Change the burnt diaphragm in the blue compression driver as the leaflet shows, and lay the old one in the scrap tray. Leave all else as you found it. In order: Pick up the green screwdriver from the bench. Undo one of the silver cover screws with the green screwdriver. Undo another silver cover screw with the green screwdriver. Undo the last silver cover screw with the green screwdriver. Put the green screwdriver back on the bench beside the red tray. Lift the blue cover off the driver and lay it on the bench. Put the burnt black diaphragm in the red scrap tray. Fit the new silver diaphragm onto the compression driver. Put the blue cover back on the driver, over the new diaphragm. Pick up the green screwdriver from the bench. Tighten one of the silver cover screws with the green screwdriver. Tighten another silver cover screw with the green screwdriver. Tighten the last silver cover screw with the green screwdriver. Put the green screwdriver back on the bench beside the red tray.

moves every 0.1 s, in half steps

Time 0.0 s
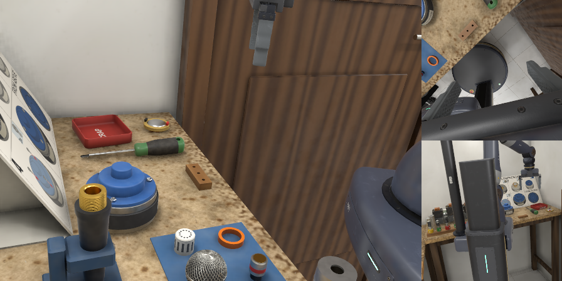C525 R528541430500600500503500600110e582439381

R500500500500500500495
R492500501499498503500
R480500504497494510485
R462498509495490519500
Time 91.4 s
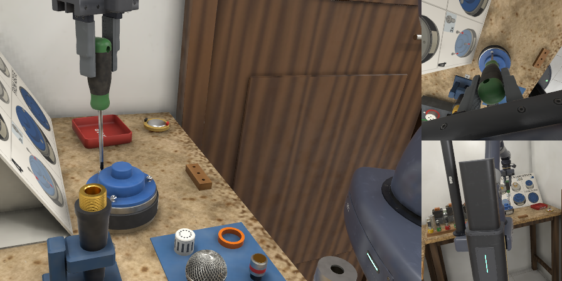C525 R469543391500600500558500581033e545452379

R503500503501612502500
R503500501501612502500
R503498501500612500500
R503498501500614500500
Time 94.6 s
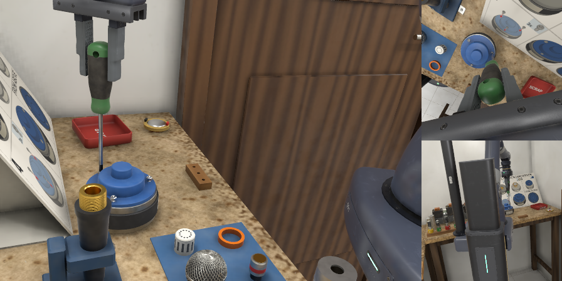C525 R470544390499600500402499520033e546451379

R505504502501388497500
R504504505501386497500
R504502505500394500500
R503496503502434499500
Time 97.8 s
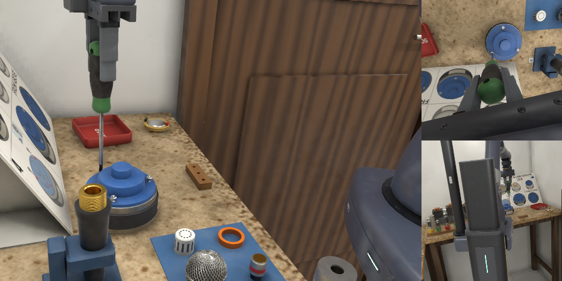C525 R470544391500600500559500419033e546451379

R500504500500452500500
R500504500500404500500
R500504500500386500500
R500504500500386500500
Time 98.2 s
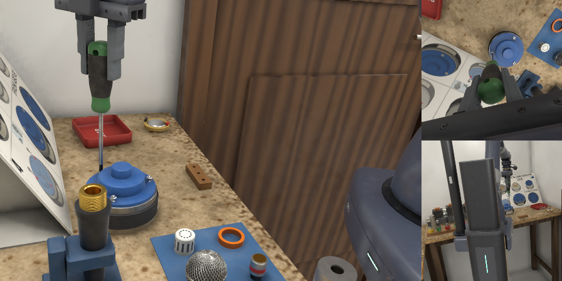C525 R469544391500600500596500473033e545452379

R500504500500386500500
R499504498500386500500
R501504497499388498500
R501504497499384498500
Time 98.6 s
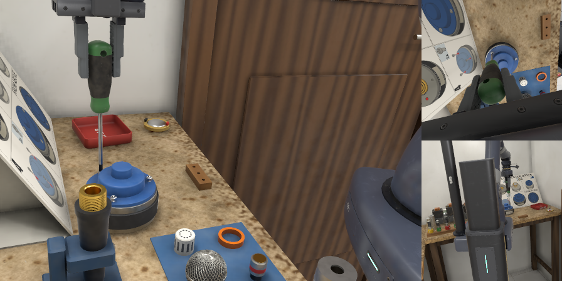C525 R469544391500600500584500554033e545452379

R502504499499386498500
R504504499499384498500
R504504499499384498500
R504504499499384498500
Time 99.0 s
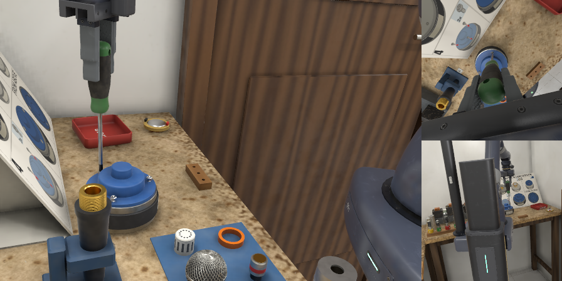C525 R469544390499600500514500599033e545452379

R504504499499386498500
R504504499499384498500
R506504498501384497500
R506504500501388497500
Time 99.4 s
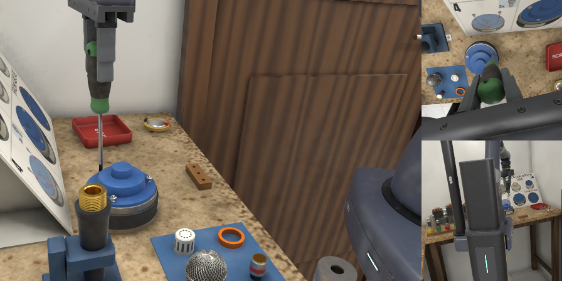C525 R469544390499600500434499575033e546451379

R504504500499386498500
R505504502499386498500
R505504502501384497500
R505504502502384499500
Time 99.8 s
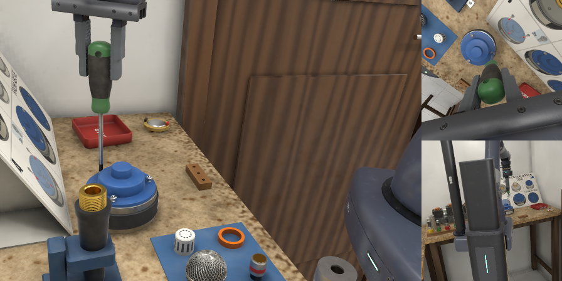C525 R470544390499600500400499499033e546451379

R505504502501388497500
R503502503501394497500
R503496503499434498500
R503490503500480500500
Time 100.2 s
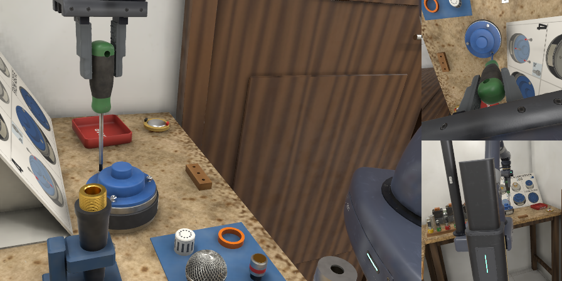C525 R470544390500600499418499442033e546451379

R503488501502542499500
R502494499502590499500
R499498498500608500500
R499498498500610500500
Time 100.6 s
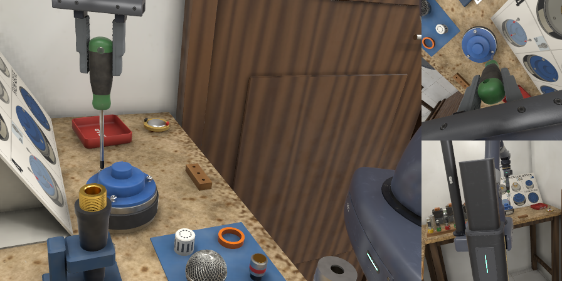C525 R470543390500600500400500505032e546451378

R500498500500610500500
R500500500500612500500
R501498502501614502500
R501498502501614502500
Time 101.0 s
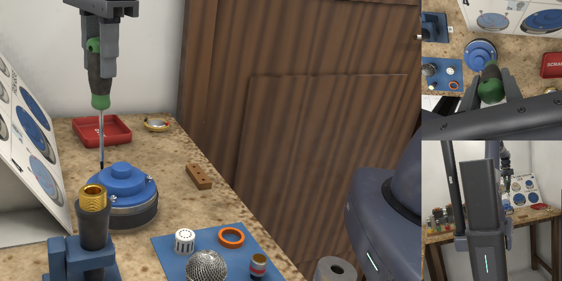C525 R469543390500600500438500578032e546451378

R501498502500612500500
R501498502500612500500
R501498502500614500500
R501498502500610500500
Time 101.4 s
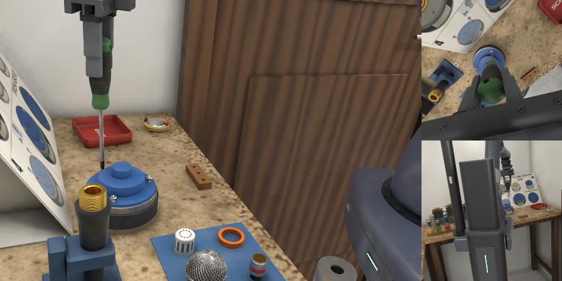C525 R469543390500600500518500598032e546451379

R501500502500610500500
R501498502501614502500
R501498504501612502500
R503498503500612500500
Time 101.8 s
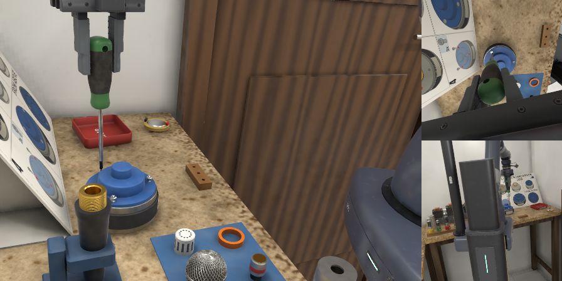C525 R469543391500600500586500550032e546451379

R503498501500612500500
R503498501501612502500
R504498500501612502500
R504498500500612500500
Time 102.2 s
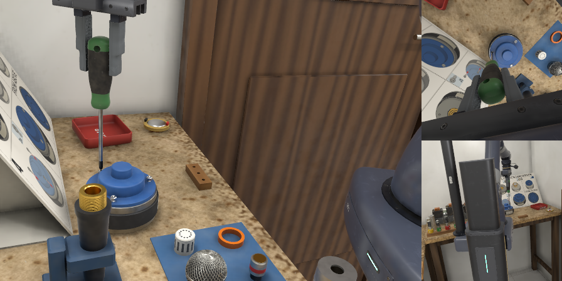C525 R469543391500600500595500469032e546451379

R504498500500614500500
R503500501500606500500
R503506501500564500500
R503512501500524500500
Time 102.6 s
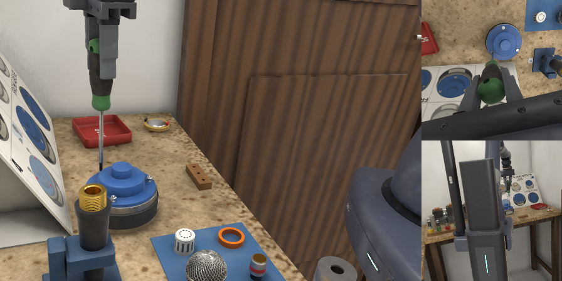C525 R470544391500600500559500419033e546451379

R503510501
hold
hold
R500504500500452500500
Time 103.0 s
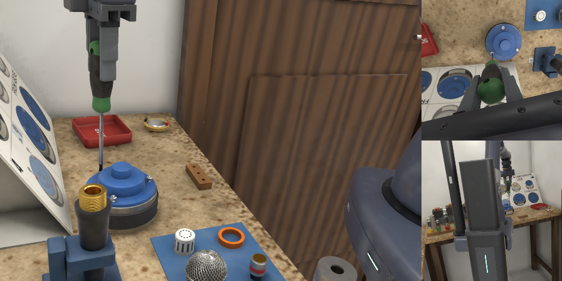C525 R470544391500600500562500422032e546451379

R500504500500404500500
R500504500500386500500
R500504500500384500500
R499504498500384500500
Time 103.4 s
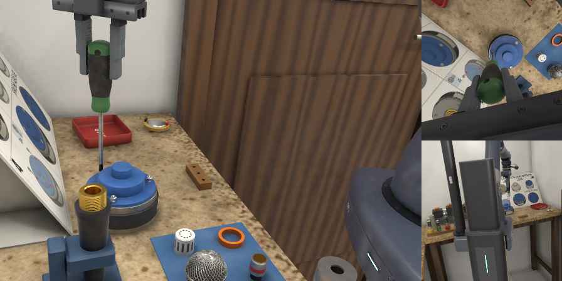C525 R469544391500600500600500494032e546451379

R499504498500384500500
R501504497499386498500
R501504497499388498500
R501504497499386498500
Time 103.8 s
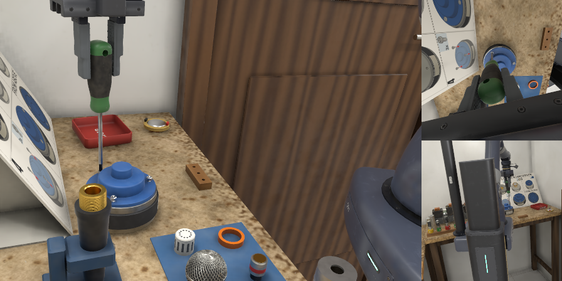C525 R469544391500600501570500571032e545452379

R502504499499384498500
R504504499499386498500
R504504499499386498500
R504504499499384498500
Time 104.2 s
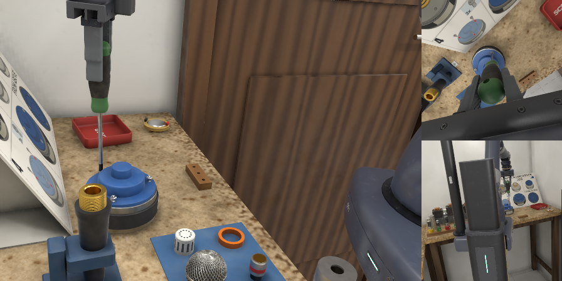C525 R469544390499600500492500600032e545451379

R504504499499386498500
R506504500499386498500
R506504500499386498500
R504504500499386498500
